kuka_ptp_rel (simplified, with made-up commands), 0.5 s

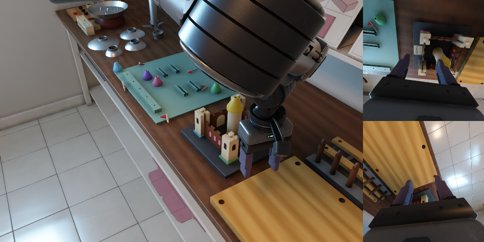R joints 71 72 -107 122 -62 -23 39, 300 -341 221, 0 0 -100, -99 -11 0, 57. L joints 76 21 -111 105 -68 -19 8, 358 80 205, 0 0 -100, 27 -96 0, 68. Torso joints 707. Base. Camera 67 -816 748, 11 78 -61, 98 -17 -4

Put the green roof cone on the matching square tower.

L: PTP_REL {A1 -3.36, A2 17.38, A3 -5.83, A4 -2.02, A5 12.60, A6 -1.95, A7 -32.78}
